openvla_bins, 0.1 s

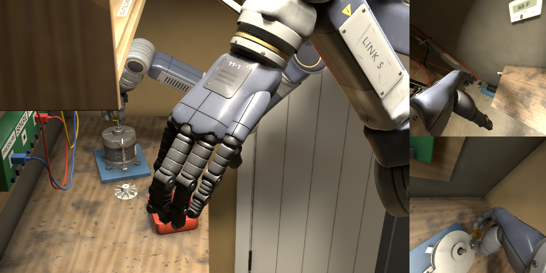R -245 -48 1543, 0 88 48, -67 -36 65, 29, tips 15 24 124, 24 68 125, 6 69 126, -10 40 66, -21 39 59. L -6 46 592, -7 84 53, 66 -36 66, 96, tips 15 12 123, 21 -106 124, 4 -106 125, -13 -107 122, -28 -104 102. Base. Camera 1678, 0 -88 -48

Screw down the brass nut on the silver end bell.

128 128 128 128 102 113 79 128 128 128 128 128 128 128 128 128 128 128 128 128 128 128 128 128 128 128 128 128 255 128 128 128 128 128 128 128 128 128 128 128 128 128 128 128 128 128 128
